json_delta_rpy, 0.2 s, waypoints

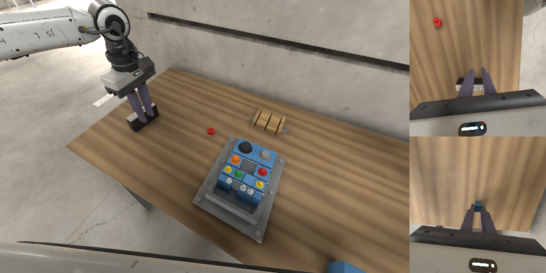R 356 -613 63, 0 0 -100, 89 -46 0, 19. L 509 230 112, 0 0 -100, -92 40 0, 22. Base. Head 5 52. Camera 145 7 485, 62 6 -78, 10 -100 0

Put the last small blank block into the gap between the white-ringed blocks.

{"right": {"position": {"x": 0.0, "y": 10.1, "z": 19.0}, "rotation": {"roll": 0.0, "pitch": -0.1, "yaw": 0.0}, "grip": 0.08}, "base": {"forward": 0.1, "left": -0.1, "turn_left": 0.0}}
